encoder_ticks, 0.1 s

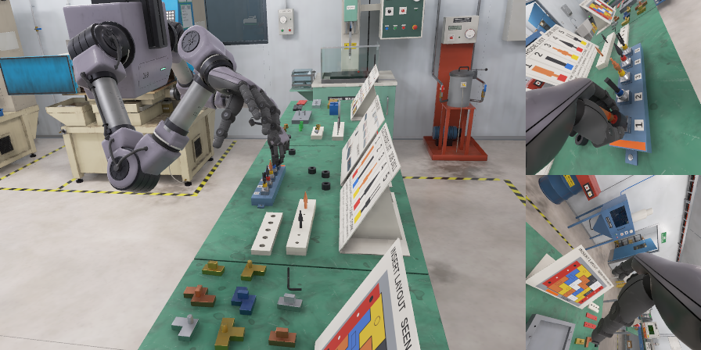R joints 25 32 122 -7 -104 -2, 483 -506 443, 2 -58 -82, 95 -23 19, 96, tips 15 -12 123, 26 105 124, 5 106 125, -16 106 122, -40 102 103. L joints -12 44 102 74 -65 -60, 371 394 68, 1 1 -100, -50 87 0, 25, tips 16 -28 124, 22 -69 125, 5 -67 125, -12 -42 56, -28 -40 51. Torso joints 613. Base. Camera 670 -1210 666, -20 90 -38, 98 20 -6
2334,2411,3435,1970,867,2029,96,15,-12,123,26,105,124,5,106,125,-16,106,122,-40,102,103,1909,2546,3208,2885,1310,1366,25,16,-28,124,22,-69,125,5,-67,125,-12,-42,56,-28,-40,51,613,0,0,2048

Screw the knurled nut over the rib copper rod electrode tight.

2333,2414,3437,1973,867,2032,96,15,-12,123,26,105,124,5,106,125,-16,106,122,-40,102,103,1891,2548,3222,2867,1343,1422,26,16,-27,124,22,-70,125,5,-68,125,-12,-42,56,-27,-40,51,613,0,0,2048
